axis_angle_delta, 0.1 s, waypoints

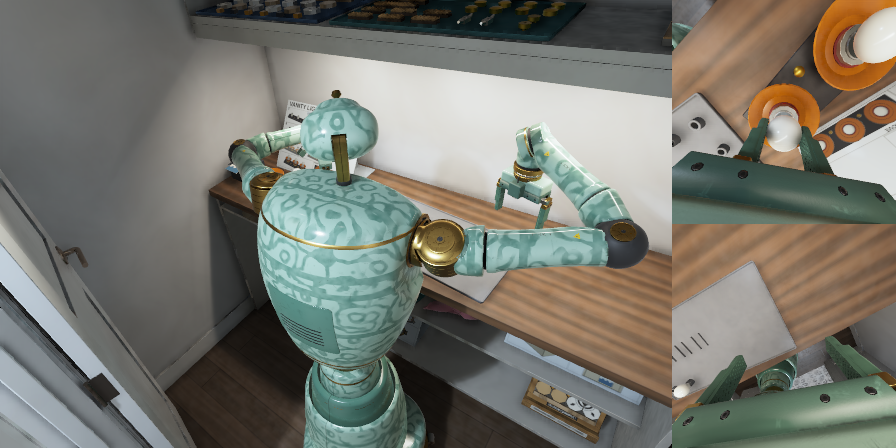R 370 -335 1087, -2 0 -100, -39 -92 1, 110. L 489 364 946, -1 0 -100, 82 57 0, 43. Base. Camera -541 -443 1772, 62 48 -63, 54 -84 -10

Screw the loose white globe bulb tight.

right position: 0.1 0.0 0.0
left position: 0.1 0.0 0.1; rotation: -0.73 -0.21 0.64 0.4; gripper: 3.7
base: 0.0 0.0 0.1
